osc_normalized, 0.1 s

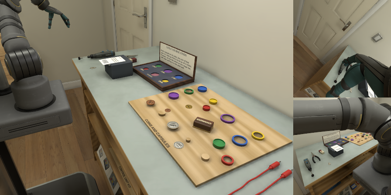R 237 507 190, 0 0 -100, 100 0 0, 81, tips 13 -10 103, 18 89 104, 3 90 105. Base. Camera 135 -854 456, 37 78 -50, 90 -43 0

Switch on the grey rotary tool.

[0.000, -0.001, -0.031, 0.000, 0.000, 0.000, -1.00, 0.000, 0.000, 0.000, 0.000, 0.000, 0.000, 0.000, 0.000, 0.000, 0.000, 0.000, 0.000]
